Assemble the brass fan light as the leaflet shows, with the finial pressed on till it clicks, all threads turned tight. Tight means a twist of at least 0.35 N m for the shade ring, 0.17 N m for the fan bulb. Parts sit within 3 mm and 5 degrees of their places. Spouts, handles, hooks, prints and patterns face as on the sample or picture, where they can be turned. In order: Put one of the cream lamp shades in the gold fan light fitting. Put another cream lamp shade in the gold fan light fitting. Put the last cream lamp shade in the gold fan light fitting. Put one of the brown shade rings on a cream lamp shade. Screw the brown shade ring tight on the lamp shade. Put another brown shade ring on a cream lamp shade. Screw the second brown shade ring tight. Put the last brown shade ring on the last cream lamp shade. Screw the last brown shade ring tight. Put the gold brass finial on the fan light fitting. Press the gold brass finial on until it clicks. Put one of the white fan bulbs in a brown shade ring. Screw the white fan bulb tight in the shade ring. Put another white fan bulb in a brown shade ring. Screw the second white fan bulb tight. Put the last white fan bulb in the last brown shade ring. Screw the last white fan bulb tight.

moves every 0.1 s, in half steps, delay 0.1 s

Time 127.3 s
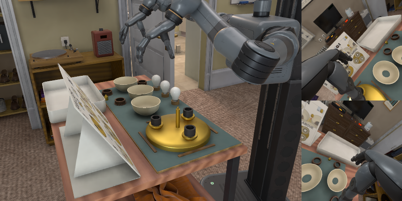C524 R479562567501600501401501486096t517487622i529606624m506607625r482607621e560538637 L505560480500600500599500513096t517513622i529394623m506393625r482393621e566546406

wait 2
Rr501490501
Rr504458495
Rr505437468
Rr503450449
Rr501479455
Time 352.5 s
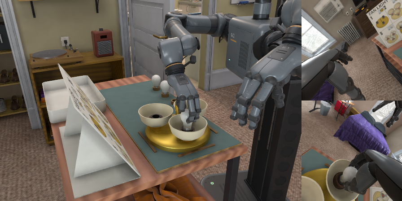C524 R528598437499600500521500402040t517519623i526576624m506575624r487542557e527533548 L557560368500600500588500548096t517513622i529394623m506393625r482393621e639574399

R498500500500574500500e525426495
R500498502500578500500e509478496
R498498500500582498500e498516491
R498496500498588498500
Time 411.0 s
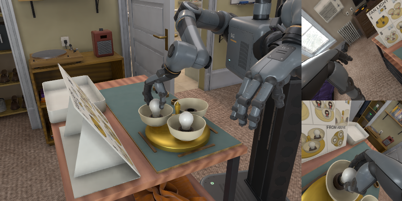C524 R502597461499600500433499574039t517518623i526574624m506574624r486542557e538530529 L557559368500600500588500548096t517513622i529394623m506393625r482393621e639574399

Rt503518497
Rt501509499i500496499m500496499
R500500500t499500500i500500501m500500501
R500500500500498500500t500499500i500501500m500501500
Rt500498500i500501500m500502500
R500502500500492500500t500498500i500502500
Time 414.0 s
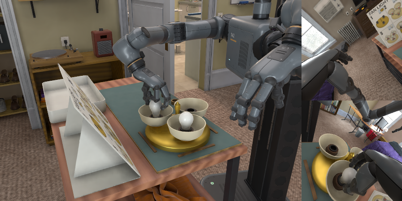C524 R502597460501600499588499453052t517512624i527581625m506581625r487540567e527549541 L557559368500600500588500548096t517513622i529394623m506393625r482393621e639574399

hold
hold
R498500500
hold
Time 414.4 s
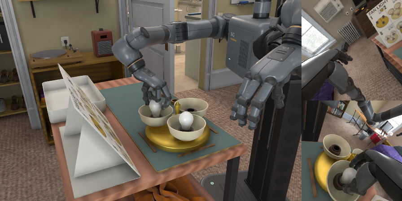C524 R502598461500600500589500455052t517512624i527581625m506581625r487540567e528549540 L557560368500600500588500548096t517513622i529394623m506393625r482393621e639574399

hold
R500498500500502500500t500505500i500495500m500495500
R498498500500504500500t500511500i499489500m500489500
R498500500500508500500t500512500i499488500m500488500
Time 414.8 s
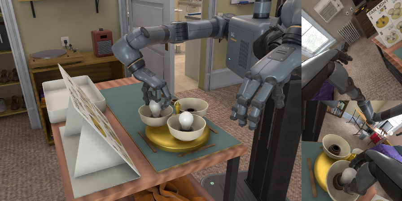C524 R502597460500600500589500454043t517516624i526576625m506576625r487540567e528549540 L557560368500600500588500548096t517513622i529394623m506393625r482393621e639574399

R500500500500512500500t500501500i500500499m500501500
R498500500500528502500t501507499i500498499m500500499r500500499
R498502500500550502500t501515497i500495499m500497498r500500497
R500500502500576500500t501518497i499492499m500493498e469496598
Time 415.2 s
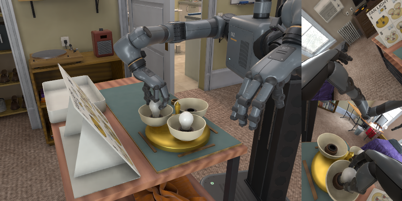C524 R502598460499600500577501436040t517518624i526576625m506575624r487540565e524550549 L557560368500600500588500548096t517513622i529394623m506393625r482393621e639574399

R500500502498594500500r500500497
R502502500498596500500t501518496i499487498m500490498r500500497
R502502498498592500500r500500497e497438569
R500502498498586498500t502518496r500500497
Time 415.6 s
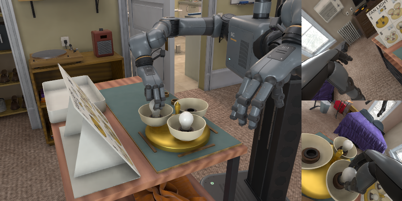C524 R502598461499600501519501402039t516519624i526574625m506574624r487540561e521542568 L557559369500600500588500548096t517513622i529394623m506393625r482393621e639574399

R500502500498582498500
R502502500500580500500t503520496i499489498m500492498r500501497e506462511
R502502500500582500500e500502502
R500502500500588500500
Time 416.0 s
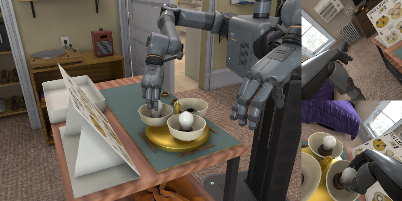C524 R502598461500600501460500408039t516519624i526574625m506574625r487541558e522534572 L557560368500600500588500548096t517513622i529394623m506393625r482393621e639574399

R500502498500596500500r500501499
R500502498500602500500
R500502498500604500500
R500502498500606500500e515498415
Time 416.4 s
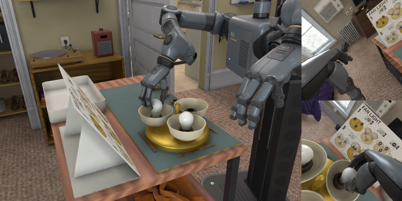C524 R502598461500600500409500458039t516518624i526574625m506573624r487542557e522535562 L557559368500600500588500548096t517513622i529394623m506393625r482393621e639574399

R498502498502606500500
R498502498502606498500e532494400
R498502498502606498500
R500502498502606500500e546504399
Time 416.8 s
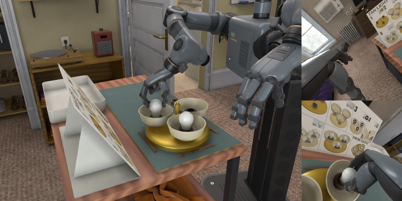C524 R502598461500600499406500533039t516518624i526574625m506573624r487542557e528535543 L557559368500600500588500548096t517513622i529394623m506393625r482393621e639574399

R500502498502588500500e549490416
R500502498502562498500e543486437
R500502498500536498500
hold
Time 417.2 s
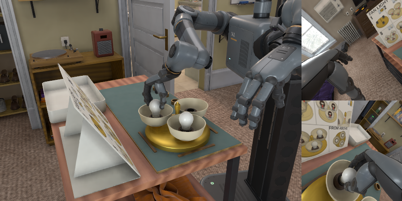C524 R502598460499600500432500573039t515518624i526574625m506574624r487542557e536534530 L557559368500600500588500548096t517513622i529394623m506393625r482393621e639574399

hold
Rt505520496r500501499
Rt505518496i499491498m500493498
Rt502508499i500496499m500497499
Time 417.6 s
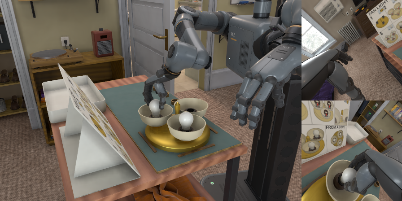C524 R502598461499600500433500574039t516518624i526574625m506573624r486543556e536534530 L557559368500600500588500548096t517513622i529394623m506393625r482393621e639574399

Rt499500500i500501500m500501500r500499501
R500502498500498498500t499499500
Rt500499500i500501500m500502500
R500502500502494498500t501498500i500502500m500502500
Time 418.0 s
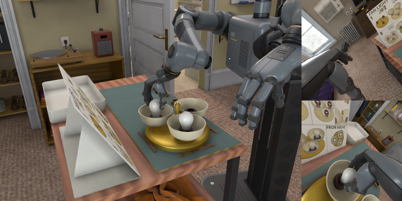C524 R502598460499600500432500574043t514516624i526576625m506575624r487542557e536534530 L557560368500600500588500548096t517513622i529394623m506393625r482393621e639574399

R502502500502488500500t501496500i500504500m500504500
R502500500500468500500t501495500i501506500m500505500r500499504e488482522
R500498500500444500500t501497500i500504500r500499505
R500498502500422500500t501499500r500499505
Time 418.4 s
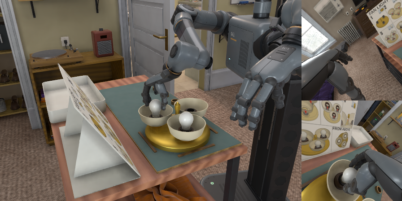C524 R502598460499600500417499556052t516512624i527581625m506581624r487541561e533531535 L557560368500600500588500548096t517513622i529394623m506393625r482393621e639574399

R500500502500406500500r500499505e468470579
R500500502500400500500r500499504
R502498500500400500500r500500503
R502500500500398500500e474498589
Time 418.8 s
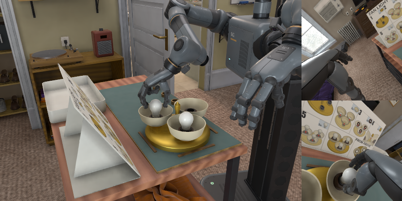C524 R502598460499600501401499488053t516512624i527581625m506581624r487540566e527526552 L557559368500600500588500548096t517513622i529394623m506393625r482393621e639574399

R500500500498398500500
R500500502498398498500e485508575
R500500502500400498500
R498498500500408500500e499496536
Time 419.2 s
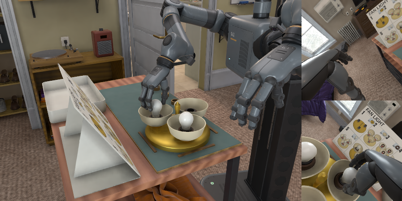C524 R503599461500600501436501423053t516512624i527581625m506581624r487540566e524527567 L557559368500600500588500548096t517513622i529394623m506393625r482393621e639574399

R496498499498418500500e501494516
R496498499498426500500
R498498500498428500500e487548506
R498498500500428500500e482590500
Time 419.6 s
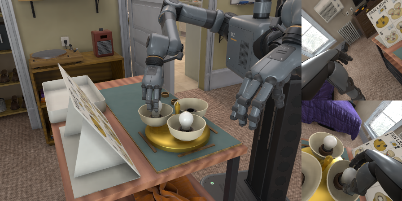C524 R503598460500600500488500401053t516512624i527581625m506581624r487541566e523531570 L557559368500600500588500548096t517513622i529394623m506393625r482393621e639574399

R498500502500426500500e485606485
R498502502500414500500
R498500500500404502500
R500500498502398502500
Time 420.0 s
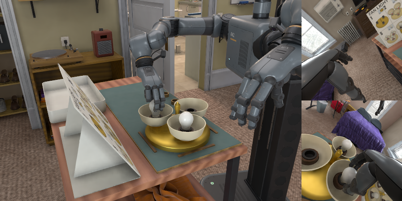C524 R502598460500600500548500412053t516512624i527581625m506581624r487541566e521549562 L556559369500600500588500548096t517513622i529394623m506393625r482393621e639574399

R502500500502402500500e529502383
R502500500502424500500
R500498500502450502500
R500500502502474502500
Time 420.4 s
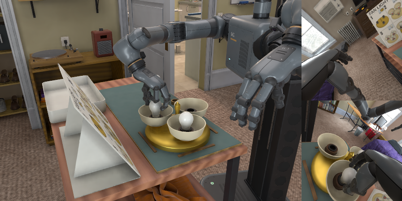C524 R502598460501600500587499452053t516512624i527581625m506581624r487541566e527549542 L557560368500600500588500548096t517513622i529394623m506393625r482393621e639574399

R500500502
hold
hold
hold
Rt500501500
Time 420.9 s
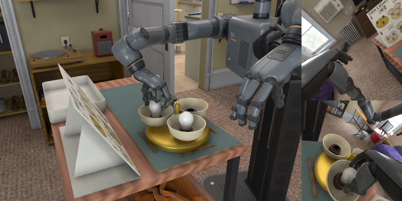C524 R502598460500600500589500455053t516512624i527581625m506581624r487541566e528549540 L557560368500600500588500548096t517513622i529394623m506393625r482393621e639574399

R500498500500502500500t500506500i499494500m500494500
R500498502500504500500t500512500i499488500m500488500
R500500502500506500500t500512500i499488500m500488500
R500502500500512500500t501500500i500500499m500501500
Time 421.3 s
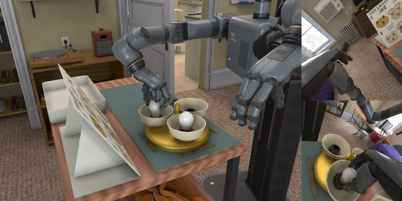C524 R502598460500600500588500453040t516517624i526574625m506574625r487541566e528549541 L557560368500600500588500548096t517513622i529394623m506393625r482393621e639574399

R498502500500530500500t502507499i500498499m500499499r500500499e479498543
R498502502500550500500t502515497i500495499m500496498r500500497
R498500502500574500500t501518497i499492499m500493498
R500500502498592500500r500500497e474480603
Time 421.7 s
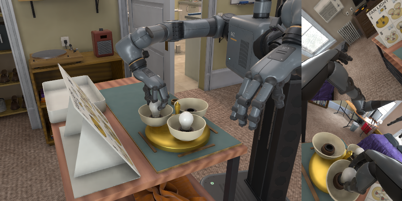C524 R502598460500600501566501425039t517519624i526575625m506575624r487541564e523548554 L557560368500600500588500548096t517513622i529394623m506393625r482393621e639574399

R502502500498598500500t501518496i499488498m500490497r500500497
R502502500498594500500r500500497e497432567
R500502500498586500500r500500497
R500502500498578500500
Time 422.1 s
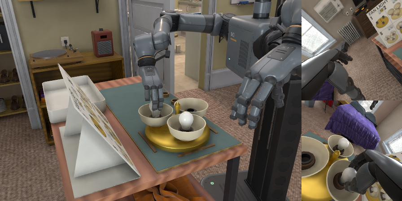C524 R502598461500600500503500400039t516519623i526574625m506574624r487541560e522536569 L557559368500600500588500548096t517513622i529394623m506393625r482393621e639574399

R500502500500572500500t502519496m500491498r500501497e516428499
R500502500500572500500
R500502500500576500500
R500502500500580500500r500501499e509480475
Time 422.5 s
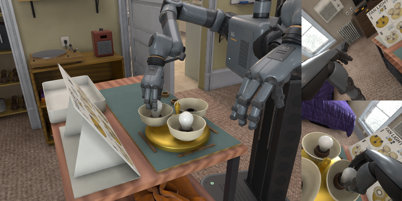C524 R502598461501600500451500413039t516519623i526574625m506574625r487542557e524524569 L557560368500600500588500548096t517513622i529394623m506393625r482393621e639574399

R500502498502590500500
R500502498502600500500
R498502498502606502500e517494422
R498502498502606502500
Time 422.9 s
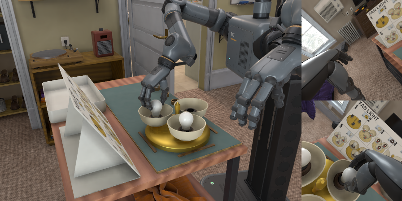C524 R502598461501600499406500465039t516519623i526574625m506574624r486542557e527522557 L557559368500600500588500548096t517513622i529394623m506393625r482393621e639574399

R498502500502606500500e526508407
R498502500502606500500
R498502500502606500500e537524405
R500502500502600500500
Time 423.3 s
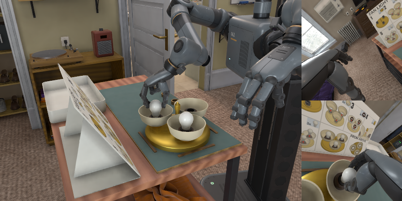C524 R502598461500600499409500541039t516518623i526574625m506573624r486542557e533525538 L557559368500600500588500548096t517513622i529394623m506393625r482393621e639574399

R500502498502578498500
R500502500502550498500
R500502500502524500500
R500502500502508500500
